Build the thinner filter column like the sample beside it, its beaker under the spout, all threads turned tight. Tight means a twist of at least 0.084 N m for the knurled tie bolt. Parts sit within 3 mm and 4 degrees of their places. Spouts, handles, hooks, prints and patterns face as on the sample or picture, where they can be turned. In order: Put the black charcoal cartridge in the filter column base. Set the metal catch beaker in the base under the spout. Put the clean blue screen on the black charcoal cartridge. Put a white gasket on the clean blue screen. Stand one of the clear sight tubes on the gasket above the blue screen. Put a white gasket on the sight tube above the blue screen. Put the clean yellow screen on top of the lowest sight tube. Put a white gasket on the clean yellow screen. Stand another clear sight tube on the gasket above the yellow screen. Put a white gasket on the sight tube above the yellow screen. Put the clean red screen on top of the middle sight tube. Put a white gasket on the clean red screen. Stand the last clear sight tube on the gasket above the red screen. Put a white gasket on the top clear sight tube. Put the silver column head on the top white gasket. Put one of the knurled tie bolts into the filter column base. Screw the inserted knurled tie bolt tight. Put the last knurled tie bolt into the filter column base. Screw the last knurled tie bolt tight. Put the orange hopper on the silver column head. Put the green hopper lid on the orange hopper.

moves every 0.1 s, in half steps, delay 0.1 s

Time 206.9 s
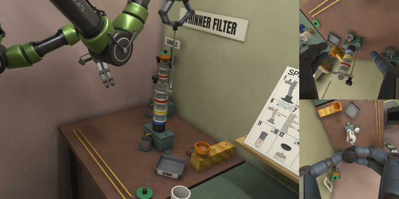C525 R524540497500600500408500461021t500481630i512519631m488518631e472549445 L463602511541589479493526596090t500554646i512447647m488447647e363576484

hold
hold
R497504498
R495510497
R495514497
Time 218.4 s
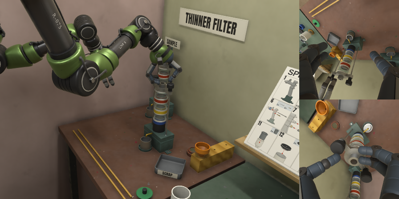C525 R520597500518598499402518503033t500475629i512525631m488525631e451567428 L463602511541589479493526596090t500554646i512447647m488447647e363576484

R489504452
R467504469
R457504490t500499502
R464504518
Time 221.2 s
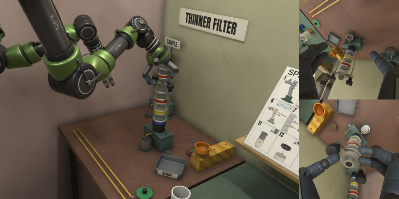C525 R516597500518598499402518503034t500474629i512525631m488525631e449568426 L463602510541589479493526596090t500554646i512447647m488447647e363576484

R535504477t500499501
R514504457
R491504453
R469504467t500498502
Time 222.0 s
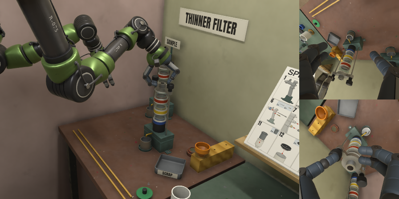C525 R516597496519598500402519503036t500472631i512525631m488525631e448569424 L463602510541589479493526596090t500554646i512447647m488447647e363576484

R527506528t500502500
R530504504t500502500
R523504481
R513504475t500498501
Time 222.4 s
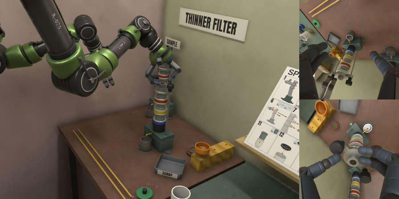C525 R519597500518598499402518503031t500477629i512525631m488525631e451567428 L463602511541589479493526596090t500554646i512447647m488447647e363576484

Rt500497502
R501504487t500496502
hold
hold
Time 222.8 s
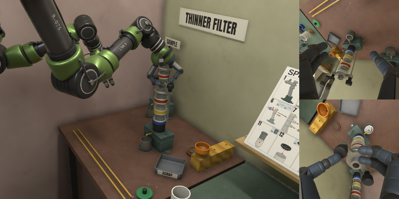C525 R520597498518598500402518503033t500475629i512525631m488525631e450568426 L463602511541589479493526596090t500554646i512447647m488447647e363576484

Rt500497502
R498504487
R496504472t500496502
R485504470
R469506481
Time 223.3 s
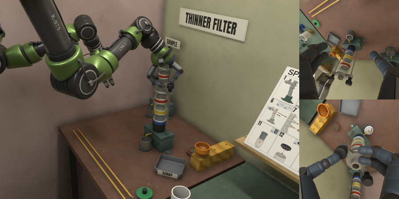C525 R520597497518598500402518503034t500474630i512525631m488525631e450568425 L463602511541589479493526596090t500554646i512447647m488447647e363576484

R465506504
R472506527t500501500
R492506540t500504499
R518506536t500505499
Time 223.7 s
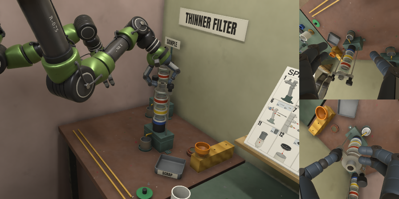C525 R516597497519598500402519503039t500469631i512525631m488525631e448569425 L464602510541589479494526596090t500554646i512447647m488447647e363576484

R535506519t500505499
R541504490
R527504467
R503504453
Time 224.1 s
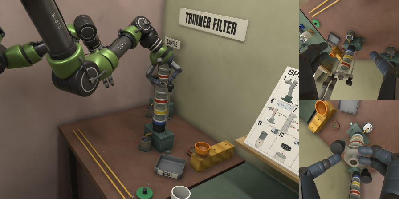C525 R520598500518598499402518503031t500477628i512525631m488525631e451567428 L463602511541589479493526596090t500554646i512447647m488447647e363576484

R478504459t500497502
R458504477t500497502
R457504505
R469504528
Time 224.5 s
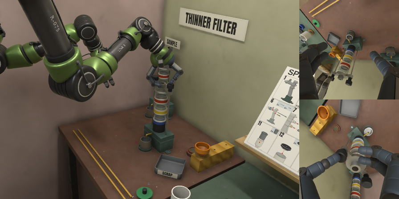C525 R519597495518598500402518503034t500473630i512525631m488525631e449569423 L464602510541589479493526596090t500554646i512447647m488447647e363576484

R494506541
R521506536
R532504517
R530504490t500500501
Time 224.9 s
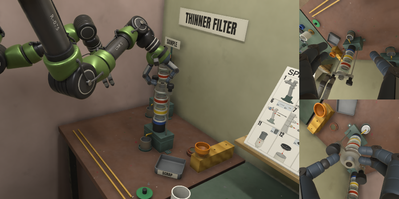C525 R516597499518598499402518503034t500474629i512525631m488525631e449568427 L463602510541589479493526596090t500554646i512447647m488447647e363576484

R517504475
R508504475
Rt500497502
Rt500497502
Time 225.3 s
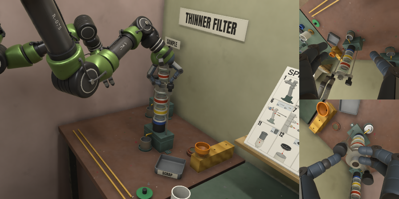C525 R520597498518598500402518503032t500476629i512525631m488525631e450568427 L463602511541589479493526596090t500554646i512447647m488447647e363576484

Rt500497502
Rt500497502
R500504496t500497502
R500496496500498504500t500496502
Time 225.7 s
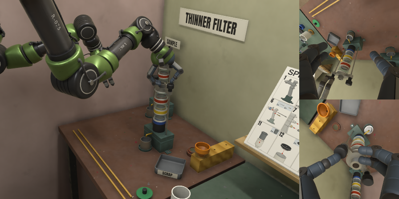C525 R520597498518598500402518503033t500475629i512525631m488525631e450568426 L463602511541589479493526596090t500554646i512447647m488447647e363576484

R503486495499494509500
R515482495500488516500
R524482496501482522500t500500499
R527486498500478523500t500502499
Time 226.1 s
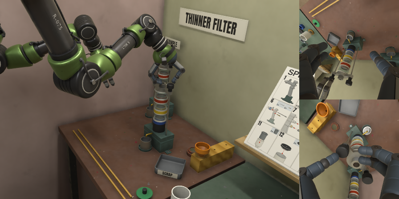C525 R521596497513599500401513498036t500471631i512525631m488525631e452568427 L464602510541589479493526596090t500554646i512447647m488447647e363576484

R524490498498480522500t500502499
R517498499500486516500
R508504498t500501499
R502514497
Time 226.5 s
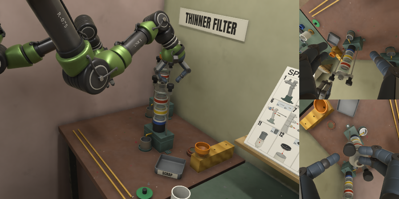C525 R525595497501600500401501488034t500473630i512525631m488525631e457565429 L464602510541589479493526596090t500554646i512447647m488447647e363576484

R499520497500498500500
R497526498
R498526499
R498520499
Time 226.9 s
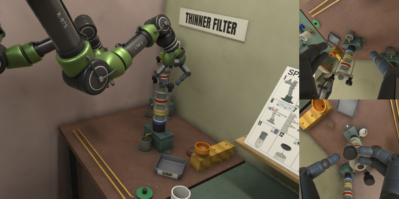C525 R525599497500600500401500487034t500474629i512525631m488525631e457565428 L463602510541589479493526596090t500554646i512447647m488447647e363576484

hold
hold
hold
hold
Rt500504500i500496500m500495500
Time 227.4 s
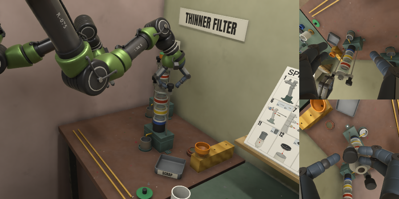C525 R525600497500600500401500487034t500474629i512525631m488525631e457566428 L464602511541589479493526596090t500554646i512447647m488447647e363576484

Rt500505500i500495500
Rt500505500i500495500m500495500
Rt500505500i500495500m500495500
Rt500505500i500495500m500495500
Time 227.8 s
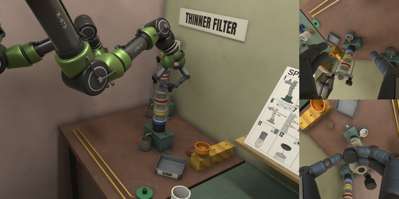C525 R525600497500600500401500487024t500479629i512520631m488520631e457566428 L464602510541589479493526596090t500554646i512447647m488447647e363576484

Rt500500501i500499500m500494500
Rt500503498i500497498m500498498
Rt500507496i500495497m500495497
R499500497500504500500t500509495i500494497m500494496
R499498497500516500500t500506496i500495498m500495497
R499498497500530500500t500506497
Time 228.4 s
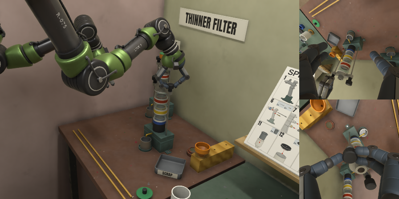C525 R525600497500600500401500487020t500481629i512519630m488518631e457566428 L463602511541589479493526596090t500554646i512447647m488447647e363576484

R499498497500540500500
R499498497500544500500
R499498497501546498500
R499498497501546498500t500507496i500494497m500494497
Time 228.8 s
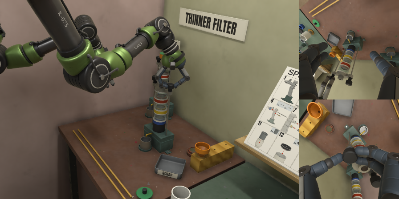C525 R525600497500600500400500507020t500481629i512519630m488518631e458564430 L464602511541589479493526596090t500554646i512447647m488447647e363576484

R499498497500546500500t500508495i500493497m500493496
R499498497500546500500t500509495
R499498497500546500500
R498496499500546500500t500508496m500492496
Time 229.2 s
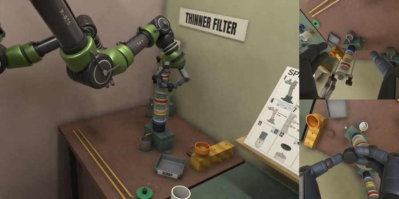C525 R525600497500600500406500533020t500482628i512519630m488519631e459562433 L463602511541589479493526596090t500554646i512447647m488447647e363576484

R500496500500546500500
R500496500501544498500
R501496503501534498500
R501496503
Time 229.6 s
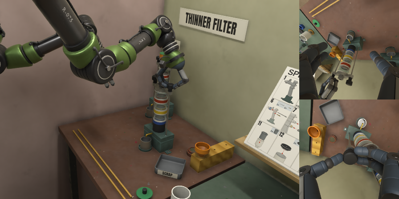C525 R525600496500600500417499556020t500482628i512517630m488520631e461560436 L463602510541589479493526596090t500554646i512447647m488447647e363576484

hold
hold
hold
Rt500504498i500498499m500495498
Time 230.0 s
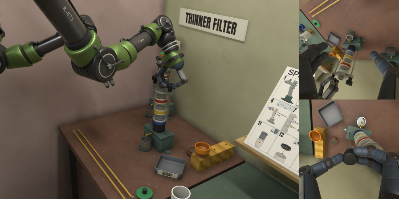C525 R525600496500600500422500562019t500482628i512517630m488520631e462559437 L463602510541589479493526596090t500554646i512447647m488447647e363576484

Rt500499500i500501500m500499500
Rt500498500i500502500m500501500
Rt500497500i500503500m500503500
Rt500497500i500503500m500504500
Rt500495500i500506500m500504500
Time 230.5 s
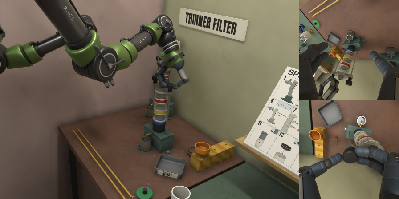C525 R525600497500600501422500563026t500478629i512520631m488523631e462559438 L464602511541589479493526596090t500554646i512447647m488447647e363576484

Ri500506500
Rt500497501
Ri500502500
hold
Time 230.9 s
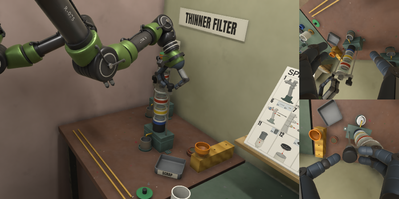C525 R525600497500600501422500563034t500474629i512525631m488525631e462559438 L463602510541589479493526596090t500554646i512447647m488447647e363576484

R498490499
R498474499
R498458499
R499452497
R499458497
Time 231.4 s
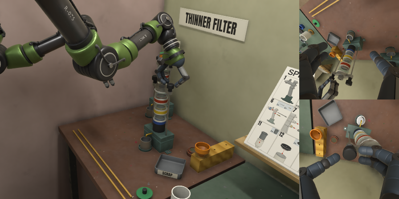C525 R525597497500600501422500563034t500474630i512525631m488525631e462559438 L464602511541589479493526596090t500554646i512447647m488447647e363576484

hold
hold
hold
hold
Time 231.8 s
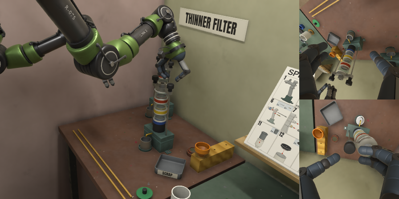C525 R525592497500600501422500563034t500474630i512525631m488525631e463558439 L463602511541589479493526596090t500554646i512447647m488447647e363576484

R508488491500494500500t500496500i500504500m500504500
R520480482500488500500t500487507i500512507m500512507
R542482465500476500500t500488510i500510509m500511509
R559496452500466500500t500490509i500507508m500508508
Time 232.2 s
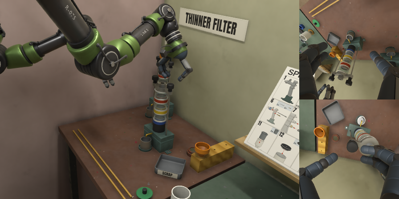C525 R527590496500600501419500559049t500466634i512533635m488532635e464558439 L463602511541589479493526596090t500554646i512447647m488447647e363576484

R571514445500458500500t500495505i500506505m500506505
R572528443500454500500i500504503
R566546444501452498500
R560558447501452498500
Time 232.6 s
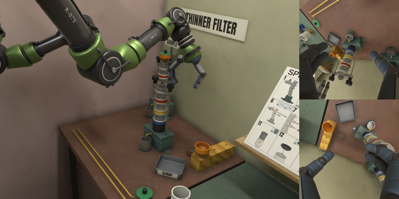C525 R539593487499600500408499538064t500459641i512540642m488540642e466560433 L464602510541589479493526596090t500554646i512447647m488447647e363576484

R552572452501452498500
R547584456501452498500
R544594459501452498500
R541602459501452498500
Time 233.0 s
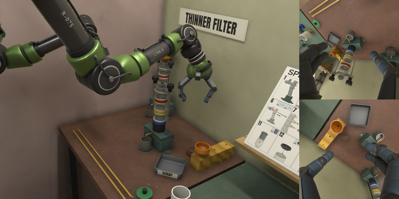C525 R549607478499600500400499507065t500459641i512541642m488541642e466564424 L464602510541589479493526596090t500554646i512447647m488447647e363576484

R539610458501452498500
R536616459501452498500
R532618463501458498500
R526614469501464498500
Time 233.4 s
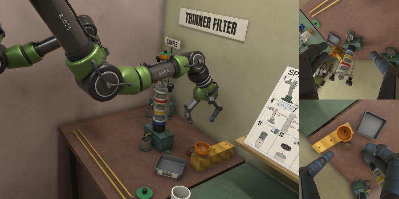C525 R555624472499600500401499483065t500459641i512541642m488541642e467565420 L464602510541589479493526596090t500554646i512447647m488447647e363576484

R518598478501476498500
R510574487501486498500
R501544494
R498520496501496498500
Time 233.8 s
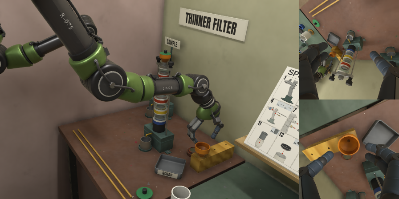C525 R558640469500600500405500469065t500459641i512541642m488541642e470564418 L464602510541589479493526596090t500554646i512447647m488447647e363576484

hold
hold
hold
hold
